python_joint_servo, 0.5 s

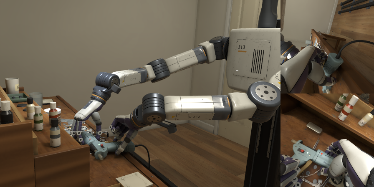R joints 68 17 -63 44 -122 52 -155, 776 -151 790, -5 20 -98, 100 3 -5, 44, tips 15 17 125, 21 77 126, 4 76 125, -12 77 122, -28 78 109. L joints 64 3 -59 41 94 -54 -103, 708 -68 784, 49 -24 -84, 33 94 -7, 46, tips 15 -5 125, 16 -88 126, 6 -43 75, -10 -40 66, -21 -39 60. Torso joints 618. Camera 1074 662 1145, -52 -83 -21, -85 52 4
right.servo_j([1.187, 0.305, -1.098, 0.767, -2.131, 0.915, -2.698])
right.gripper.move(0.044)
right.move_thumb(0.015, 0.017, 0.125)
right.move_index(0.021, 0.077, 0.126)
right.move_middle(0.004, 0.076, 0.125)
right.move_ring(-0.012, 0.077, 0.122)
right.move_little(-0.028, 0.078, 0.109)
left.servo_j([1.109, 0.055, -1.036, 0.719, 1.637, -0.939, -1.795])
left.gripper.move(0.046)
left.move_thumb(0.015, -0.005, 0.125)
left.move_index(0.016, -0.088, 0.126)
left.move_middle(0.006, -0.043, 0.075)
left.move_ring(-0.010, -0.040, 0.066)
left.move_little(-0.021, -0.039, 0.060)
torso.move(0.618)

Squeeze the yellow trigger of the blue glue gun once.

right.servo_j([1.187, 0.305, -1.099, 0.769, -2.131, 0.915, -2.697])
right.gripper.move(0.024)
right.move_thumb(0.017, 0.047, 0.117)
right.move_index(0.020, 0.061, 0.123)
right.move_middle(0.004, 0.069, 0.124)
right.move_ring(-0.012, 0.069, 0.121)
right.move_little(-0.028, 0.074, 0.109)
left.servo_j([1.109, 0.056, -1.037, 0.720, 1.637, -0.939, -1.794])
left.move_index(0.016, -0.089, 0.126)
